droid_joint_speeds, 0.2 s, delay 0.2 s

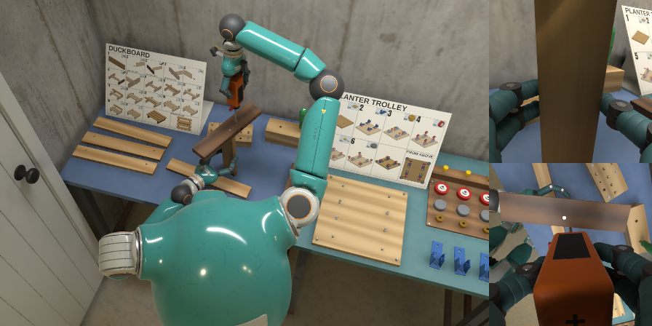R joints 127 59 -86 81 123 -104 101, 445 -157 445, -1 1 -100, 66 -75 -1, 35, tips 0 -25 144, 12 27 147, -12 28 146. L joints 25 15 -43 100 -141 12 -105, 451 -126 116, 56 -83 0, -83 -56 0, 49, tips 0 33 145, 12 -33 146, -12 -33 146. Torso joints 487. Base. Camera -564 53 1483, 57 -14 -81, -24 -97 -1

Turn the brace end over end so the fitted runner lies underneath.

[-0.09, 0.62, -0.25, 0.50, -0.12, 0.20, -0.04, 0.84, 0.000, 0.000, 0.000, 0.000, 0.000, 0.000, 0.000, 0.000, 0.000, -0.02, -0.02, 0.10, 0.14, -0.05, 0.16, 0.02, 0.73, 0.000, 0.000, 0.000, 0.000, 0.000, 0.000, 0.000, 0.000, 0.000, -0.003, 0.000, 0.000, 0.00]
